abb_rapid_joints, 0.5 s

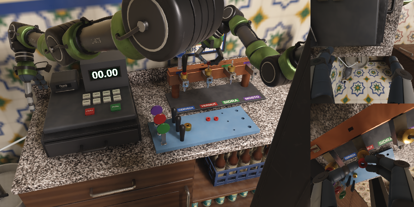R joints -3 33 75 38 -90 119, 682 -118 1123, 0 3 -100, -35 -94 -3, 12, tips 0 -16 129, 12 14 131, -12 14 131. L joints 35 63 24 -29 -116 -48, 580 628 1149, 0 0 -100, -99 12 0, 126, tips 0 75 145, 12 -74 147, -12 -74 147. Torso joints 825. Base. Camera -289 327 1687, 79 -15 -60, -21 -98 -4
T_ROB_R: MoveAbsJ [-2.9,33.2,75.4,37.8,-89.6,119.5], vmax, fine, tool0;
T_ROB_R: g_MoveTo 12.5;
T_ROB_R: Set_thumb [0.0,-15.9,128.9];
T_ROB_R: Set_index [11.5,13.6,130.5];
T_ROB_R: Set_middle [-11.5,13.7,130.7];
T_ROB_L: MoveAbsJ [35.0,62.9,24.3,-28.5,-116.0,-48.0], vmax, fine, tool0;
T_ROB_L: g_MoveTo 126.1;
T_ROB_L: Set_thumb [0.0,75.2,145.4];
T_ROB_L: Set_index [11.5,-74.1,146.5];
T_ROB_L: Set_middle [-11.5,-74.1,146.5];
Set_torso [824.6];
Set_base [0.0,0.0,0.0];

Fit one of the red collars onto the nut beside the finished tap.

T_ROB_R: MoveAbsJ [-2.8,32.3,72.0,38.0,-86.3,116.8], vmax, fine, tool0;
T_ROB_R: g_MoveTo 10.3;
T_ROB_R: Set_thumb [0.0,-14.8,129.1];
T_ROB_R: Set_index [11.5,12.4,130.1];
T_ROB_R: Set_middle [-11.5,12.9,130.8];
